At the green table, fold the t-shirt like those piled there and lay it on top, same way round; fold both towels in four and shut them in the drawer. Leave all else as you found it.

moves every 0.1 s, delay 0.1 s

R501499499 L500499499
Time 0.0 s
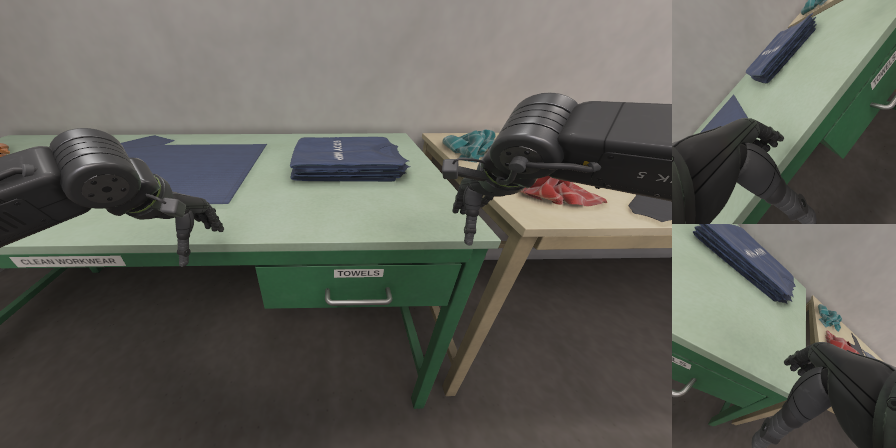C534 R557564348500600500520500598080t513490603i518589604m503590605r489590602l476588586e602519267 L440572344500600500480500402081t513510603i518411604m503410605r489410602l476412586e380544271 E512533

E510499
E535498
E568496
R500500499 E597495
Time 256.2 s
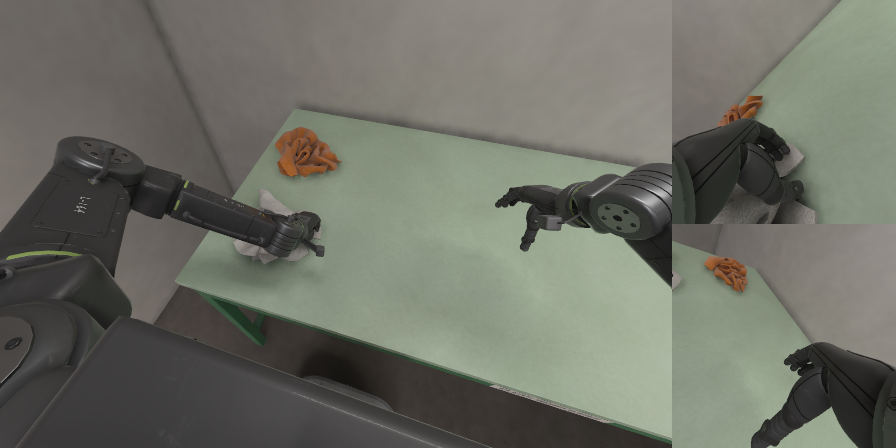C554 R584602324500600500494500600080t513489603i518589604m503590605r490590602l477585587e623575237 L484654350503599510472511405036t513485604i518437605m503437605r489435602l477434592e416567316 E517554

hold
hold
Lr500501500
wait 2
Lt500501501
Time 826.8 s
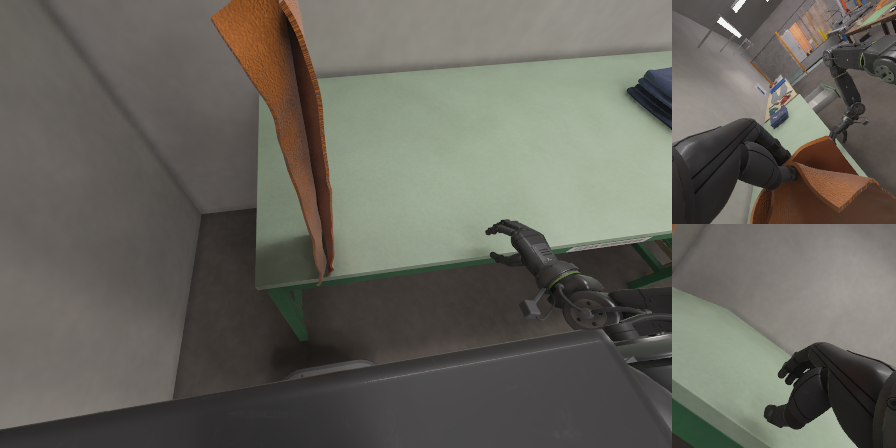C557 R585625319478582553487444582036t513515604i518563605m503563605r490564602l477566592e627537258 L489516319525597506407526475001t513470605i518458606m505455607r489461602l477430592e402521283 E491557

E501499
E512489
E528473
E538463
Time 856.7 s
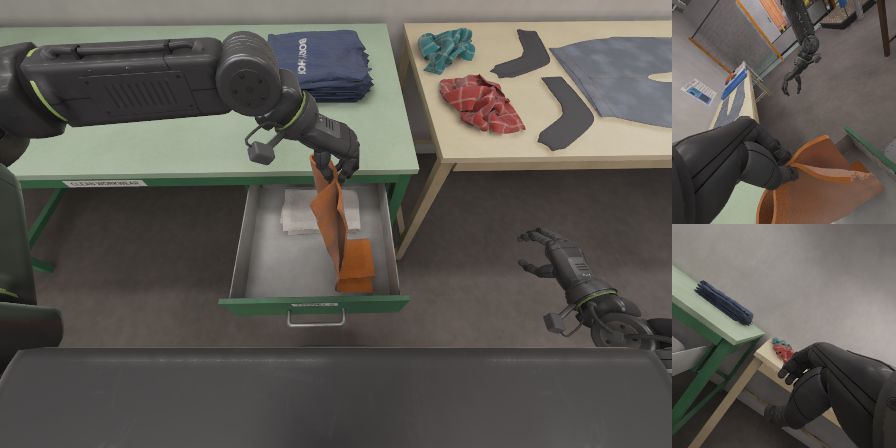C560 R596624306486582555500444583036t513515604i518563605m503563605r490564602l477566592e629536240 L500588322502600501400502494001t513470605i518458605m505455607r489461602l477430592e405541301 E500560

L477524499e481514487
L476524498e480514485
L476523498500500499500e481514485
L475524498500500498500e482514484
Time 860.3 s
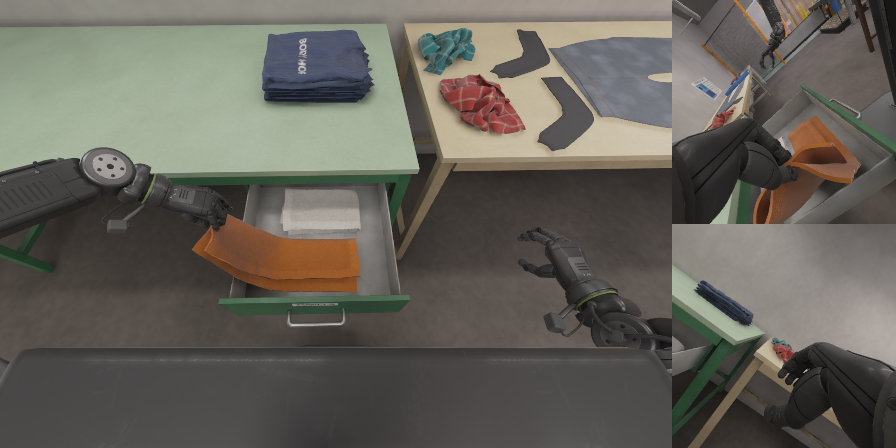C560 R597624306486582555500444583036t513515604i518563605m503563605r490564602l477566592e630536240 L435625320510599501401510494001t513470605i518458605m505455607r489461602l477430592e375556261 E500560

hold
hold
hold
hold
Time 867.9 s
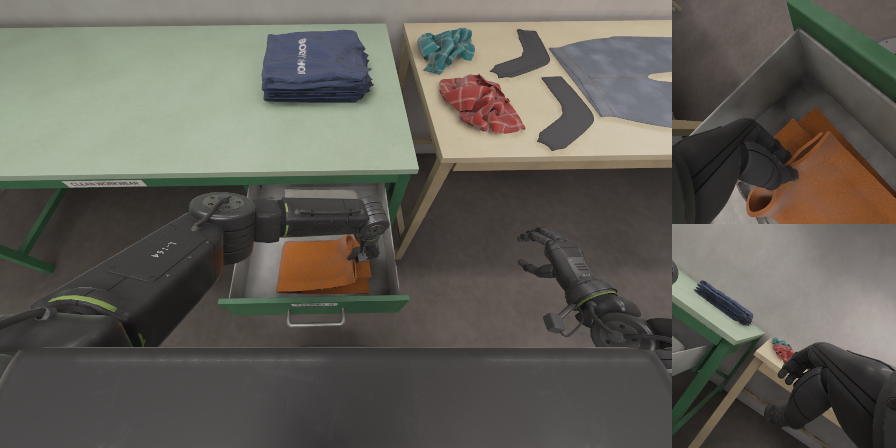C560 R596624306486582555500444583036t513515604i518563605m503563605r490564602l477566592e629536240 L511670321441581497419441495000t513470605i518459605m505455606r489461602l477430592e455591300 E500560

L483472500500500495500
L481472500500500495500
L480472499500500495500
L478471499500500494500
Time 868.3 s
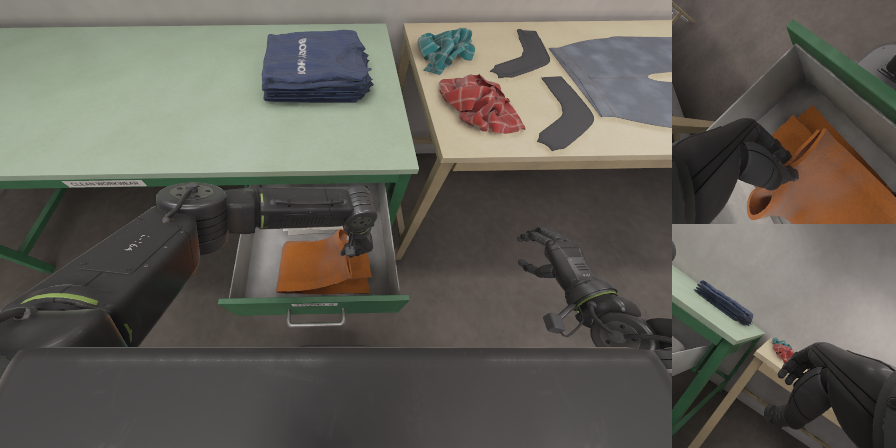C560 R596624306486582555500444583036t513515604i518563605m503563605r490564602l477566592e629536240 L506662321446584497416446495000t513470605i518459605m505455606r489461602l477430592e445588303 E500560

L475470499500500492500
L472469499500500490500
L470468499500500489500
L467469499500500489500
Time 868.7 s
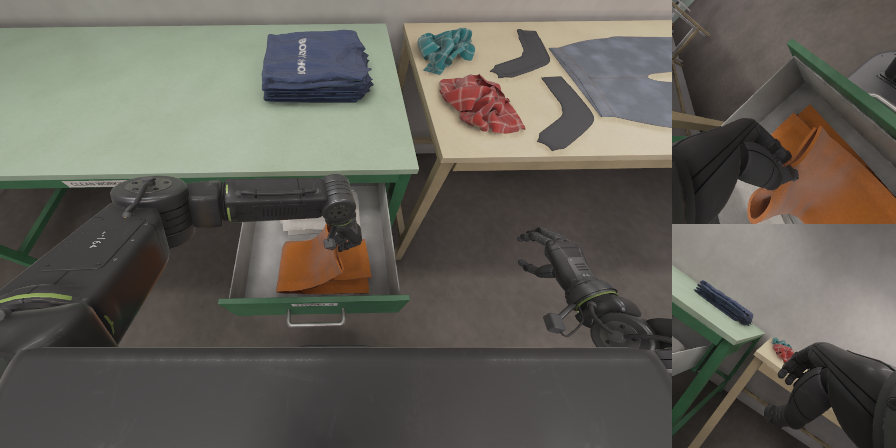C560 R596624306486582555500444583036t513515604i518563605m503563605r490564602l477566592e629536240 L499652321454589498412454495000t513470605i518459605m505455607r489461602l477430592e432585303 E500560

L465469498500500489500
L464471498500500490500
L463473498501500489500
L462475499501500489500
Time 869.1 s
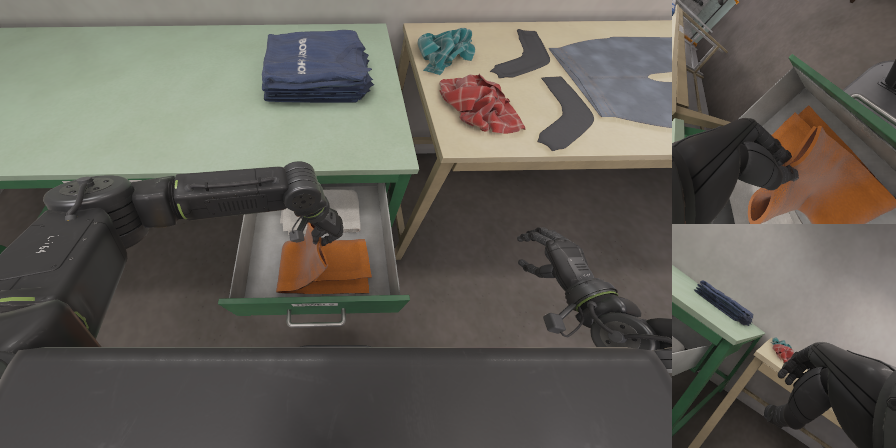C560 R596624306486582555500444583036t513515604i518563605m503563605r490564602l477566592e629536240 L489643321464593498407464495000t513470605i518458605m505455607r489461602l477430592e416580299 E500560

L460477499500499489500
L458479499500500489500
L457481498500500489500
L456482498501500489500
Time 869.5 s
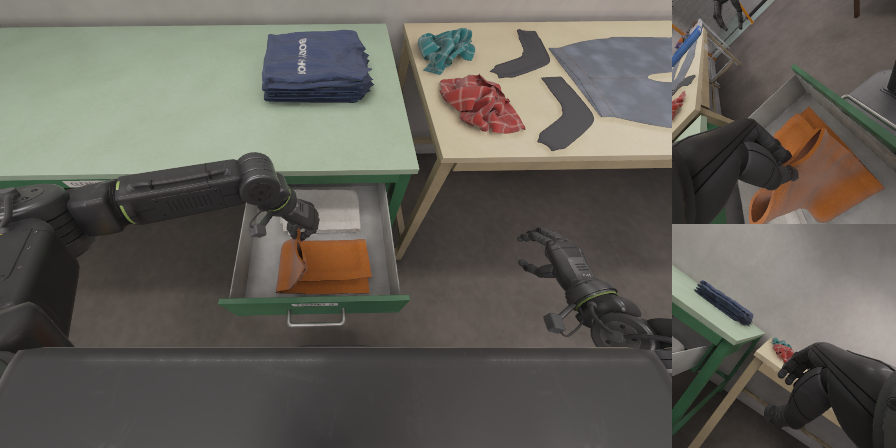C560 R597624306486582555500444583036t513515604i518563605m503563605r490564602l477566592e629536240 L477636321476597499403476494000t513470605i518458605m505455607r489461602l477430592e401576291 E500560

L456484498500500489500
L458485498500500489500
L459487499501500489500
L462489499501500491500
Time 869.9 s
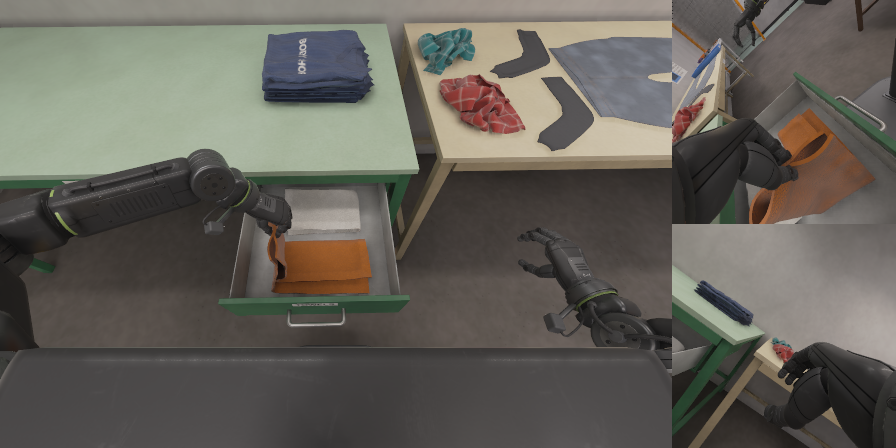C560 R597624306486582555500444583036t513515604i518563605m503563605r490564602l477566592e629536240 L465631320488599499401488494000t513469605i518458605m505455607r489461602l477430592e389571281 E500560

L464491499501500492500
L467492499500500493500
L468493499500500493500
L470494498500500494500
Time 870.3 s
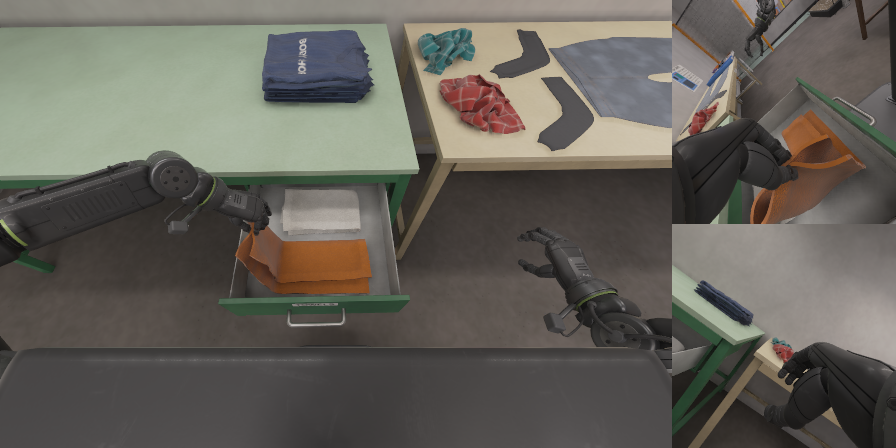C560 R597624306486582555500444583036t513515604i518563605m503563605r490564602l477566592e629536240 L454628320497600500400497494000t513469605i518458605m505455607r489461602l477430592e382567271 E500560

L471494499500500494500
L472495498500500494500
L474495499500500494500
L475495499500500495500
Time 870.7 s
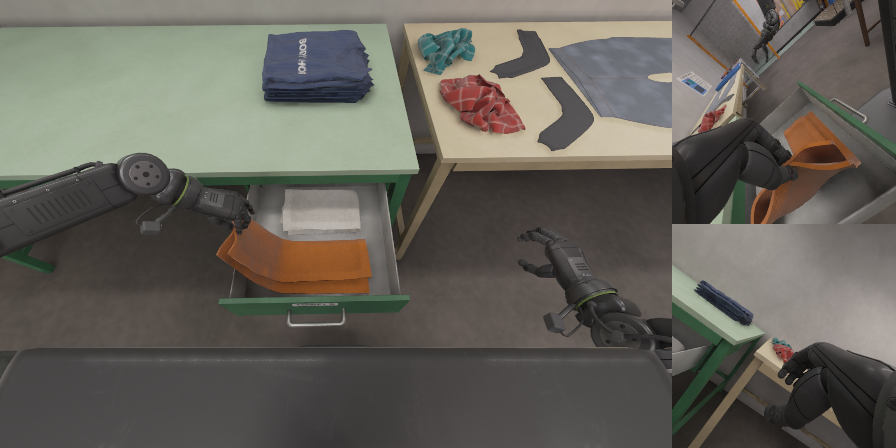C560 R597624306486582555500444583036t513515604i518563605m503563605r490564602l477566592e629536240 L445627320504600500400504494000t513469605i518458606m505455607r489461602l477430592e378565264 E500560

L477495499500500496500
L478496499500499497500
L480496499501500497500
L481496498
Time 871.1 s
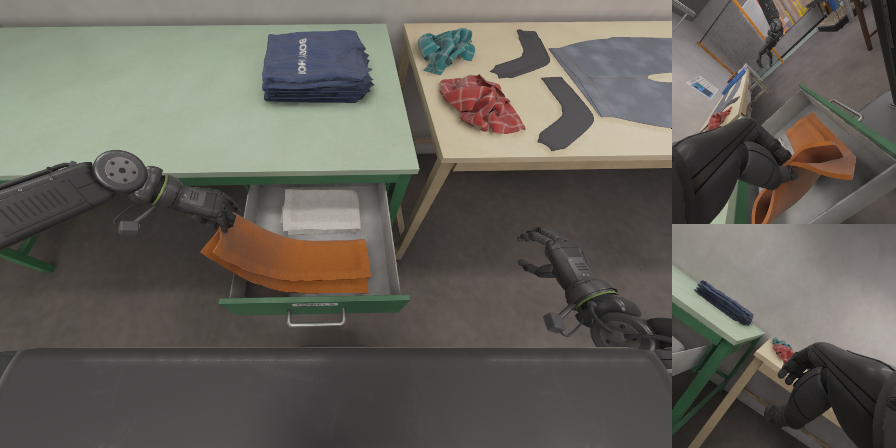C560 R597624306486582555500444583036t513515604i518563605m503563605r490564602l477566592e629536240 L438625320508600501401508494000t513469605i518458606m505454607r489461602l477430592e376563260 E500560

L482496498500500498500
hold
L493498499
hold
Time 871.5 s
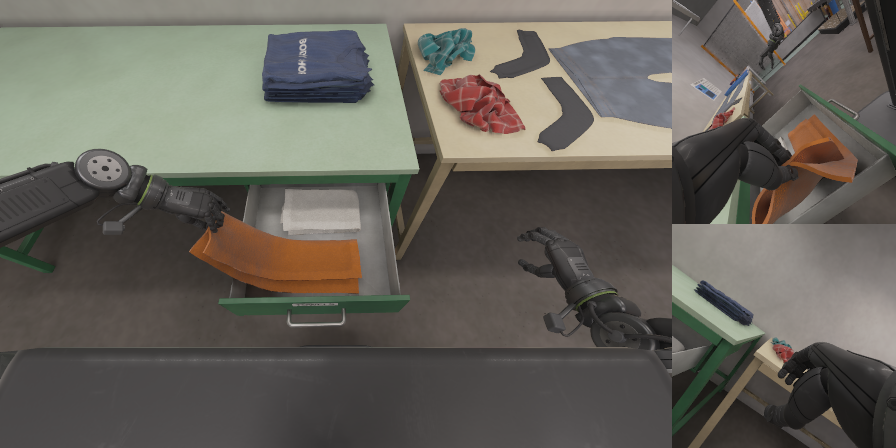C560 R597624306486582555500444583036t513515604i518563605m503563605r490564602l477566592e630536240 L433625319510599501401510494000t513469605i518458606m505454607r489461602l477430592e375561257 E500560

hold
hold
hold
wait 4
L509502500500500502500
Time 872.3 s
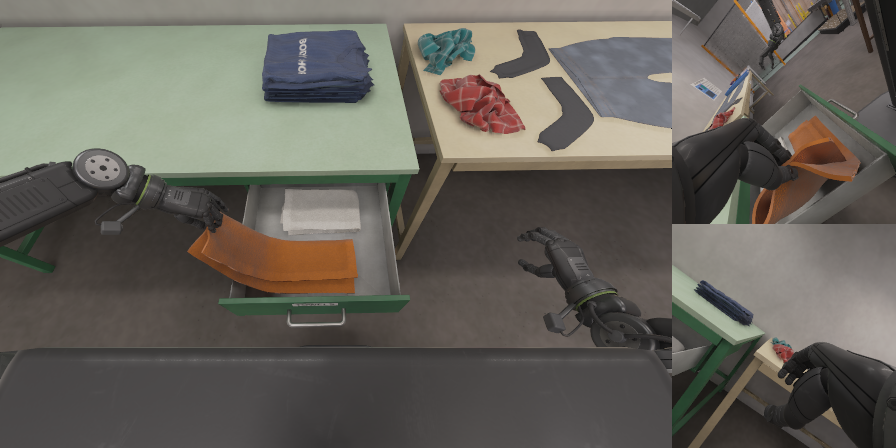C560 R597624306486582555500444583036t513515604i518563605m503563605r490564602l477566592e630536240 L433625319510599501401510494000t513469605i518458606m505454607r489461602l477430592e375561257 E500560

L519505500500500504500
L528507500500500506500
L532507500500500506500
L533507500500500507500
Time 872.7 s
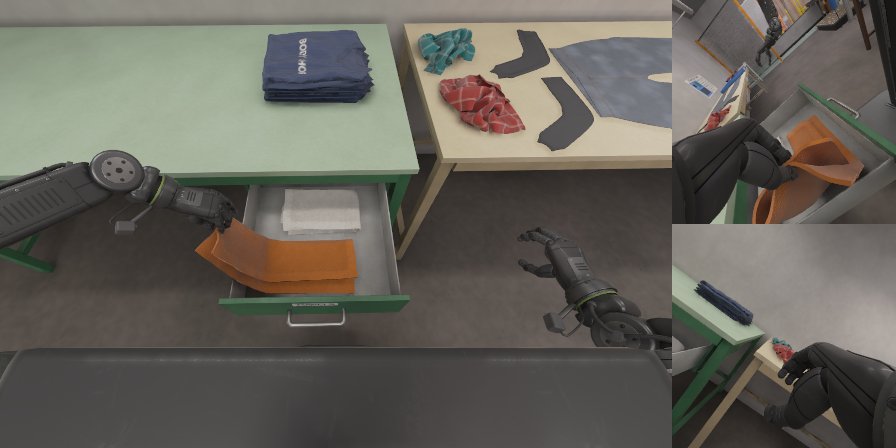C560 R597624306486582555500444583036t513515604i518563605m503563605r490564602l477566592e630536240 L438626320506600500400506494000t513469605i518458606m505454607r489461602l477430592e376562260 E500560

L533507499500500507500e510508522
L534507499500500507500
L534507500500500507500
L535506500500500507500
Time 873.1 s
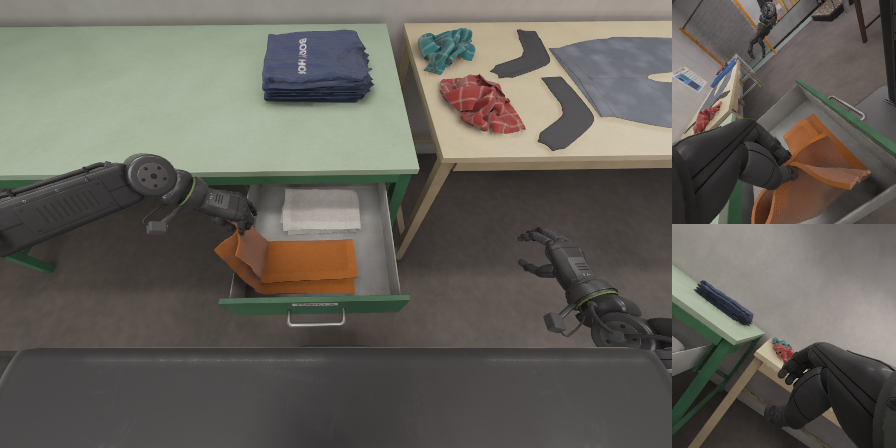C560 R597624306486582555500444583036t513515604i518563605m503563605r490564602l477566592e629536240 L448629320498600500400498494000t513469605i518458606m505455607r489461602l477430592e379565266 E500560

L536506500500500508500
L537505500500500509500
L537505500500500509500
L538505500500500509500
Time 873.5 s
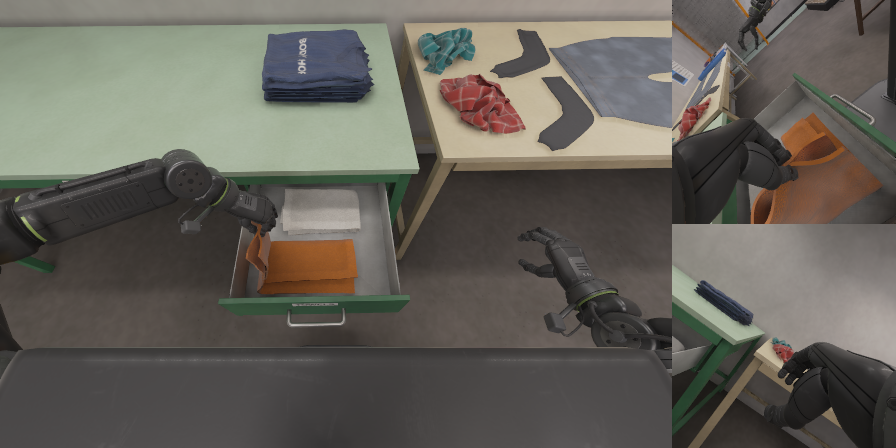C560 R597624306486582555500444583036t513515604i518563605m503563605r490564602l477566592e629535240 L460631320489599499401489494000t513469605i518458606m505455607r489461602l477430592e384569275 E500560

L538505499500500509500
L537506500500500510500
L536507500500500510500
L535509500500500510500e535508530
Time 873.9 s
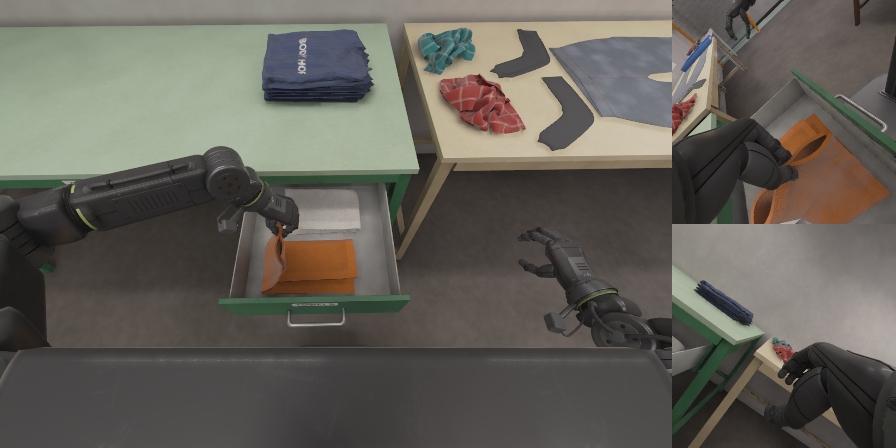C560 R597624306486582555500444583036t513515604i518563605m503563605r490564602l477566592e629535240 L471633320479598498402479494000t513469605i518458605m505455607r489461602l477430592e393573284 E500560

L534511500500500509500e536508528
L533515499500500509500
L532518499500500509500
L531521499500500510500
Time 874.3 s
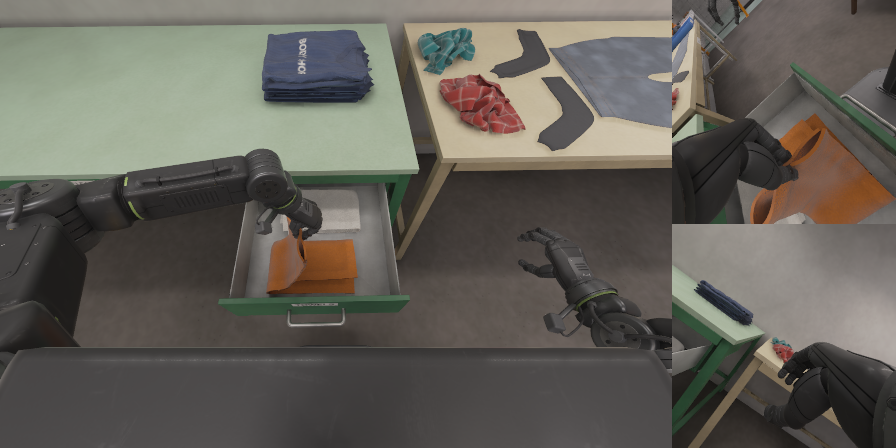C560 R596624306486582555500444583036t513515604i518563605m503563605r490564602l477566592e629536240 L481637321469595498405469494000t513469605i518458605m505455607r489461602l477430592e404576294 E500560

L530523499500500510500
L528524499500500509500
L527524499500500509500e541506516
L525524498500500508500e540501516
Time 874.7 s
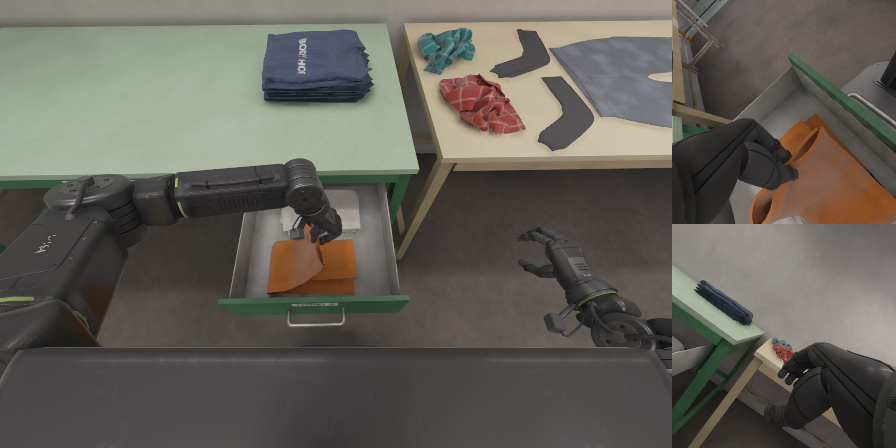C560 R596624306486582555500444583036t513515604i518563605m503563605r490564602l477566592e629536240 L490644321459591497409459495000t513469605i518458605m505455607r489461602l477430592e416580300 E500560

L523524499501501507500e539501513
L522525499501500507500
L521526499500500506500
L520526498500500506500
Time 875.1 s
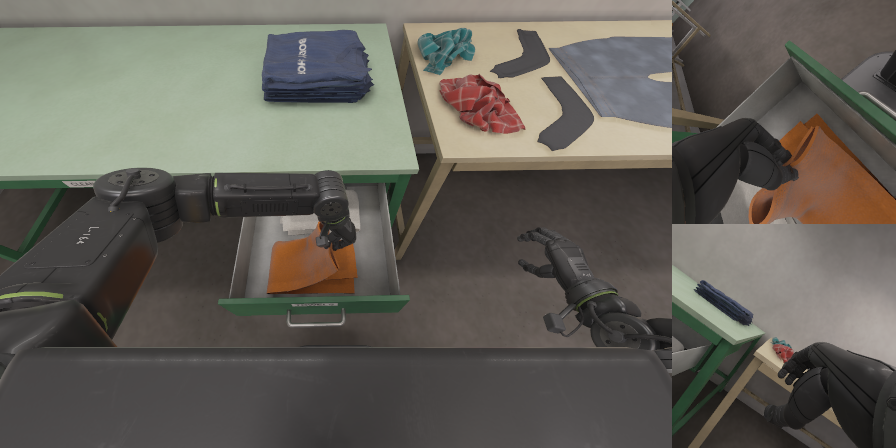C560 R596624306486582555500444583036t513515604i518563605m503563605r490564602l477566592e629536240 L498652321451587497413451495000t513469605i518458605m505455607r489461602l477430592e428581304 E500560

L519526498500500506500
L517526498500500506500
L516526499500500506500
L514525498500500506500
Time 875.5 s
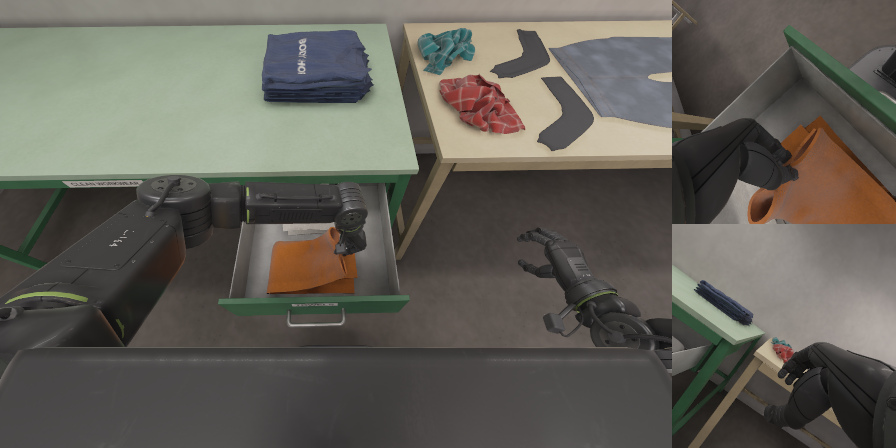C560 R596624306486582555500444583036t513515604i518563605m503563605r490564602l477566592e629536240 L503660320445584496417445495000t513469605i518458605m505455607r489461602l477430592e439585304 E500560

L513524499501501505500
L511523499501501504500
L510523499501500504500
L509522499500500504500
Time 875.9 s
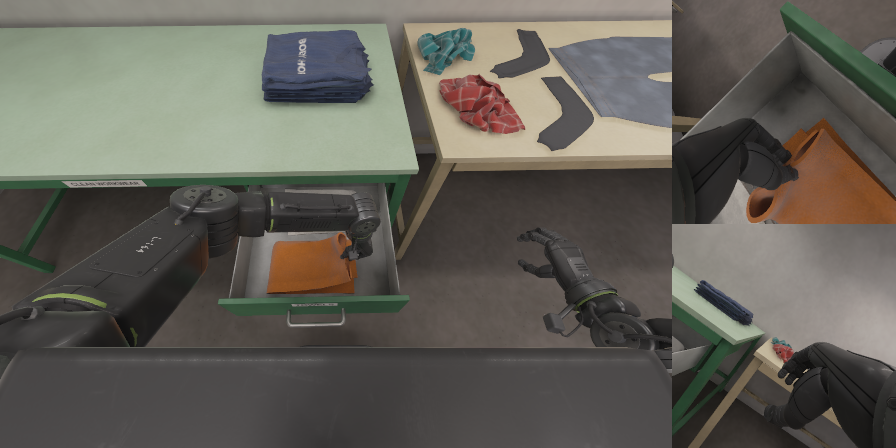C560 R596624306486582555500444583036t513515604i518563605m503563605r490564602l477566592e629536240 L507668320441580497420440495000t513469605i518458605m505455607r489461602l477430592e449589302 E500560

L508521498500500504500e524515488
L505514499e517512490
L503508498
hold
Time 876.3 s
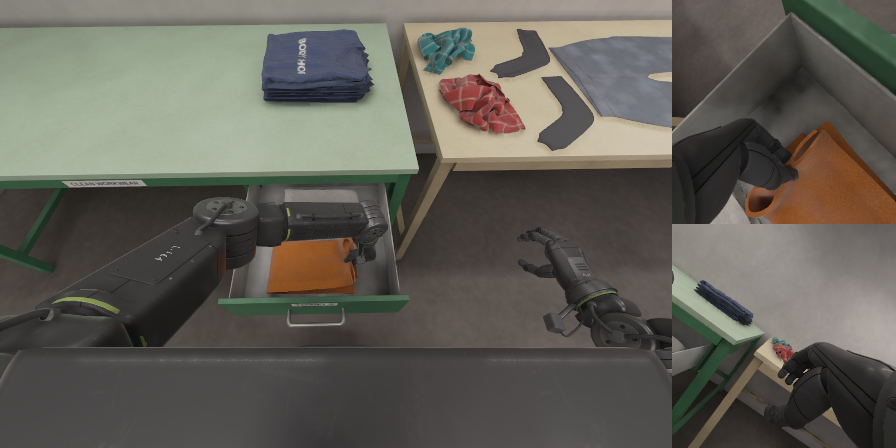C560 R596624306486582555500444583036t513515604i518563605m503563605r490564602l477566592e629536240 L510674320437578496422437495000t513469605i518458605m505455607r489461602l477430592e456593299 E500560

hold
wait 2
Lt504464479i497518490m499512493r500498501
L499500500t501484493i499500499m499499498r500492501l500501500e501503498
Lt500509499i500483501m499484499r500479502e501504497
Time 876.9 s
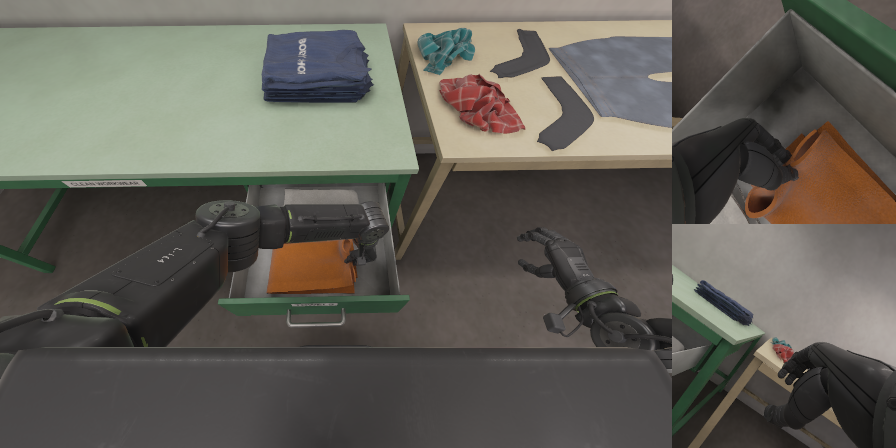C560 R596624306486582555500444583036t513515604i518563605m503563605r490564602l477566592e629536240 L510675320437578496422437495000t513469605i518458605m504455607r489461602l477430592e457594298 E500560

Lt500519500i500478500m500480500r500473501
Lt500523500i499480499m500482499r500481499l500501500
Lt499515500m500491499r500490499
Lt500505499i500496499r501497498
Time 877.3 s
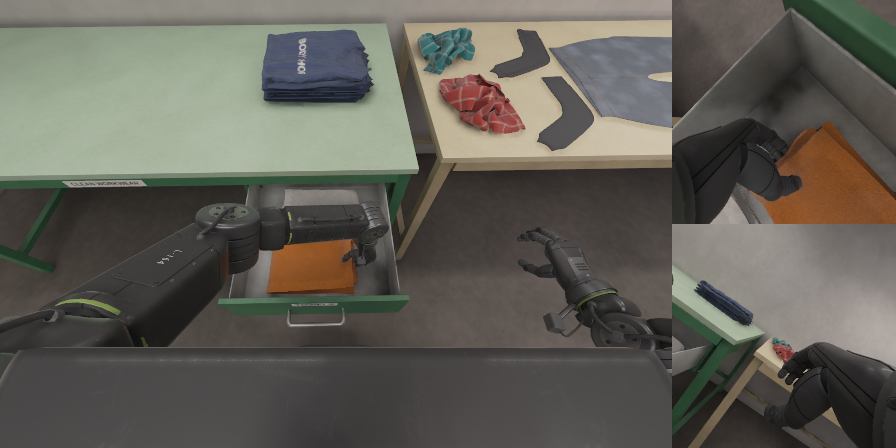C560 R596624306486582555500444583036t513515604i518563605m503563605r490564602l477566592e629536240 L510675320437578496422437495034t513484605i518437606m503436606r489436604l477431592e457595298 E500560

hold
Lt500499500
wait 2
L500500499
Le502504496
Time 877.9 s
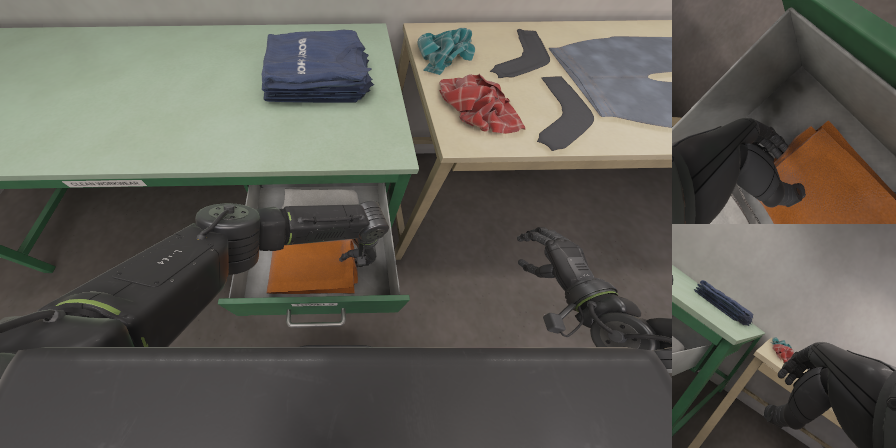C560 R596624306486582555500444583036t513515604i518563605m503563605r490564602l477566592e629536240 L510675320437578496422437495043t513488604i518434605m503433605r490433602l477431592e457595298 E500560

L501500499
hold
L501500499
L501500499
